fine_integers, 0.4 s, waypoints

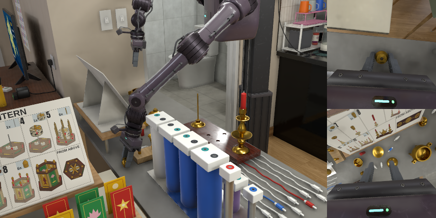R 489 -86 333, 17 0 -99, 0 -100 0, 38. L 590 304 19, 32 12 -94, 34 -94 0, 33. Base. Camera 590 1446 733, -14 -91 -39, -98 17 -5
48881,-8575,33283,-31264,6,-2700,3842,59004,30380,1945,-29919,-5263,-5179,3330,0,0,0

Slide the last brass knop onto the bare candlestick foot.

48861,-8539,33299,-31306,157,-2795,3842,59015,30420,2019,-29889,-5249,-5260,0,-2,0,1
